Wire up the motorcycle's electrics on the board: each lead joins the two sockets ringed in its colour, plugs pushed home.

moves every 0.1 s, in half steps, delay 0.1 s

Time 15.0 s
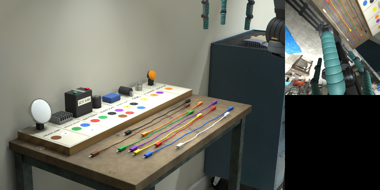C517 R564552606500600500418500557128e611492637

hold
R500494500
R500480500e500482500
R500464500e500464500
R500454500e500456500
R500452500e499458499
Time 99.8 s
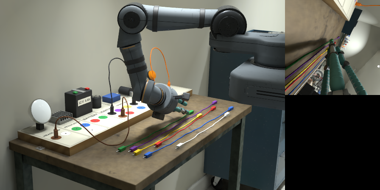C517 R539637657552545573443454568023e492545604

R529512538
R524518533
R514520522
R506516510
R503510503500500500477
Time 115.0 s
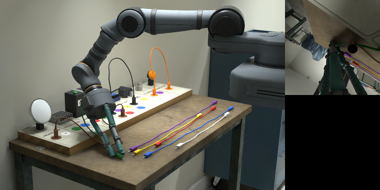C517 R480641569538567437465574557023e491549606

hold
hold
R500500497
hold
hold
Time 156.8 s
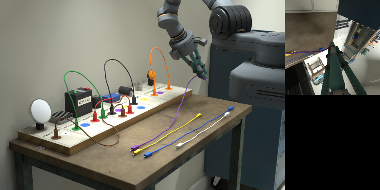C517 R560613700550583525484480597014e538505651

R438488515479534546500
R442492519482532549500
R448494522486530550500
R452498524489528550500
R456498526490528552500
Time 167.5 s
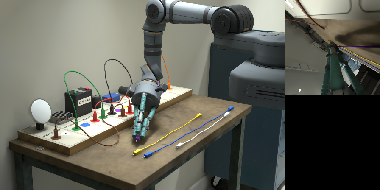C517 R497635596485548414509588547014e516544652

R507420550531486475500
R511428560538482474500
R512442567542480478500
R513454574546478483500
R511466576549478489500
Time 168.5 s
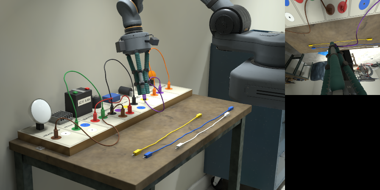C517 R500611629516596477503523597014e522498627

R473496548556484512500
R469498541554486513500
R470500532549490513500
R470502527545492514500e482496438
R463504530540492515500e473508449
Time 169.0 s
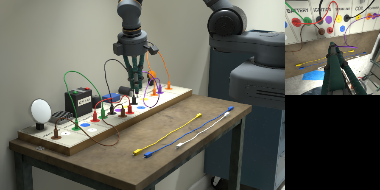C517 R494610640506597524492476597014e522491610

R444508545535494515500
R436518557525496510500
R441532558512498505500
R458538543
R479538521
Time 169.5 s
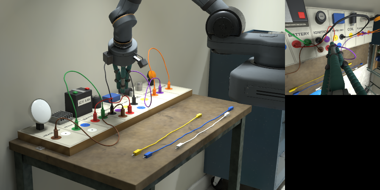C517 R480615652497590544492456589014e512498607

R493528507
R497514503
hold
hold
hold
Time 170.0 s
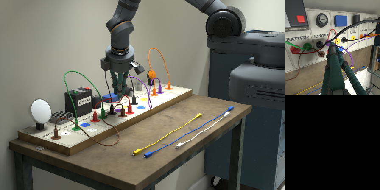C517 R479620653496589545492455589014e508503609

hold
hold
hold
hold
hold
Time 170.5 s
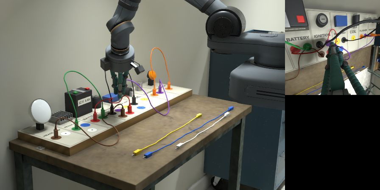C517 R479620653496589545492455589014e509503609

hold
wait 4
R499508499501500499500
R499518499
R499524499
R499524501
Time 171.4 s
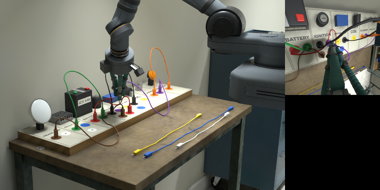C517 R478622653497589545491454589014e507505609

R500524500
R500522500
R500516500
R500512500
R500512500
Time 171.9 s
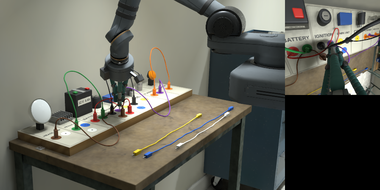C517 R478628653497589546491454589014e504509610

R500512500
R500510500
R500506500500500500500
hold
hold
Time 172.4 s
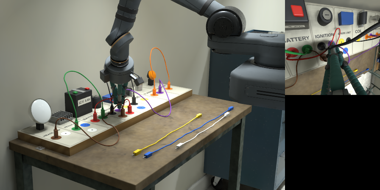C517 R478630653497589546492454588014e503511610

hold
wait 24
R500506500
R503512500
R501516501
R501520501497500500500
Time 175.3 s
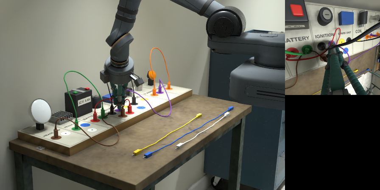C517 R478630653496589546492454588014e503512611

R501522501
R501522501
hold
R501516501
R501506501
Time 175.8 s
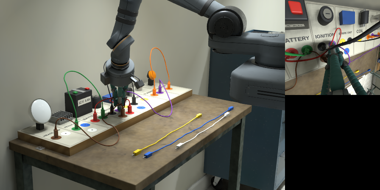C517 R478632653496588546492453588014e502513611

R501498499497500497510
R501496499497500497509
R500496500
hold
hold
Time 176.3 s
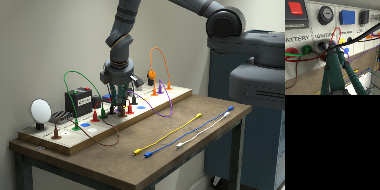C517 R478631653497589545491455589023e503512611

hold
R502474493
R502444487
R503416479505500493500
R506398473508498485500
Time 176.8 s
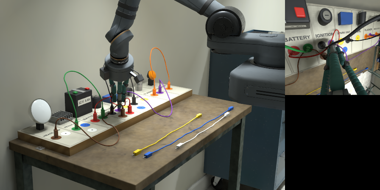C517 R478626652497589545491455589023e505507609

R520394466510498475500
R542404466512498468500
R573436467513496464500
R602470470515496463500
R616500477518498463500
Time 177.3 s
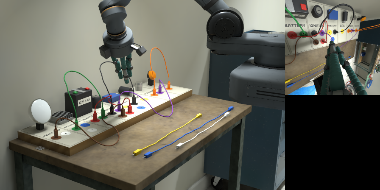C517 R487601644514584553478450584023e513495596

R614520481516498464500
R611538487516498464500
R605550489516498464500
R600562492513498464500
R591572497512496465500
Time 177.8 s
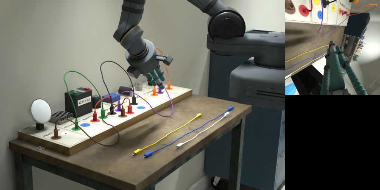C517 R517608639537566565460449576023e505502589

R582580505512496468500
R576584510512498471500
R564580518507500481500
R554570524502500490500
R542554527
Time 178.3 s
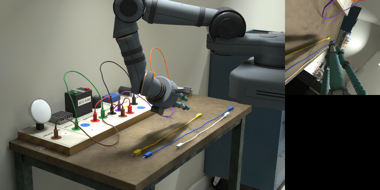C517 R538629641551546573444454569023e489537587

R528538523
R512520513
hold
hold
hold
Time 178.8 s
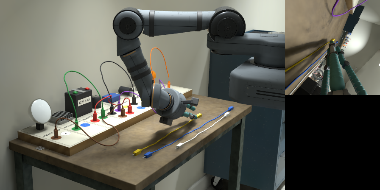C517 R545637645552545572444455569023e489548593

R512500516
R522502534
R530506546
R530510546499500499500
R525514534
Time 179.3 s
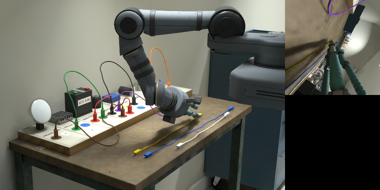C517 R549638651552546572444455569023e490549600

R514516522
R506514510
R504510504500500500477
R503506503
hold
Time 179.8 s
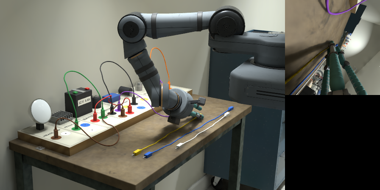C517 R553641657552545572444455569022e492553608

hold
R501502501
hold
hold
hold
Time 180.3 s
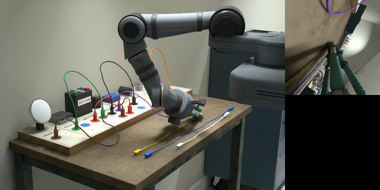C517 R553642657552546572444455569014e493554608

hold
hold
R500478500
R497452503496502501500
R491432508481510506500
R485422513467516508500
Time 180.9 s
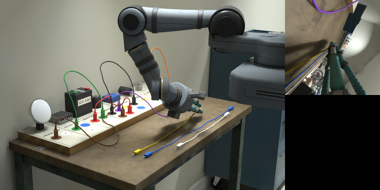C517 R552635658552549570445457571014e493548609

R477422523461522513500
R470426527459526517500
R461436532461528522500
R450448537463528528500
R442462541467530532500
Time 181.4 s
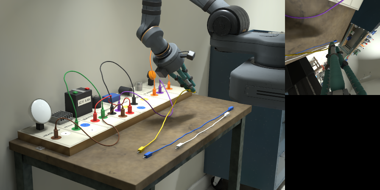C517 R544616664553577535468480593014e515505627

R441476542471532537500
R442486543475532541500
R447490542478530544500
R451492541480528547500
R455496540482526549500
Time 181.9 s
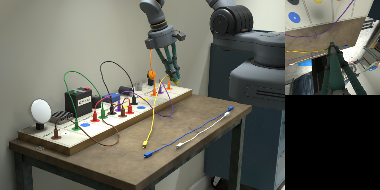C517 R530610675528596502499498600014e534497640

R458496537484524552500
R461498535488524553500
R464500532490522555500
R466500531491520553500
R457504539493516552500
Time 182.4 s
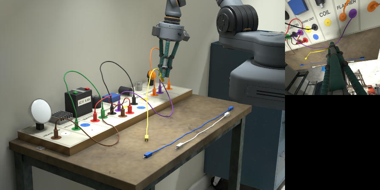C517 R520609684482598489517514597014e550496652

R444512542495512545500
R438524542498508528500
R443536532499504511500
R459540517
R481536506
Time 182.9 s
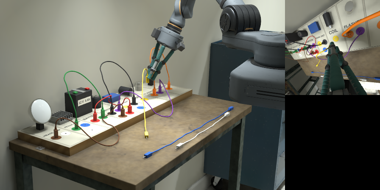C517 R507615693457589488520523595014e555505664

R494520502
hold
R500500500
hold
R500502500
R499510499
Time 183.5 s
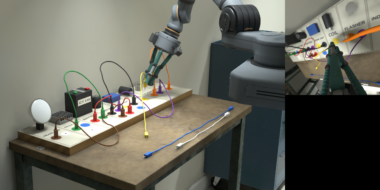C517 R506619694456589489520522595014e553509666

R497518497
R497524497500500503500
R500526500
R501528501
R500530500
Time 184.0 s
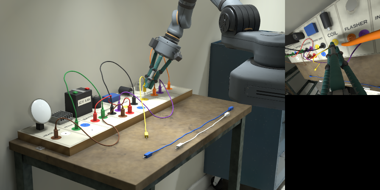C517 R506624693455589488520523595014e552512667

R499524499
R500516500
R500512500
R500512500
R500510500
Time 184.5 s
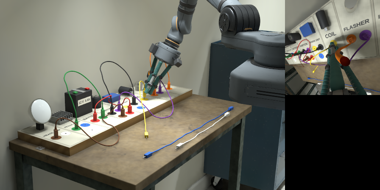C517 R506629693455589488520523595014e551516669

hold
hold
hold
R500506500500500497500
R500510500
R500516500
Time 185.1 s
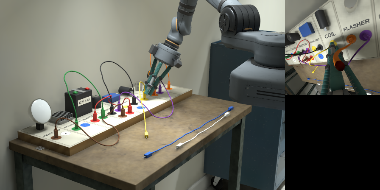C517 R506630693455589488520522595014e551517670

R500522500
R500524500
R500522500
hold
R500518500
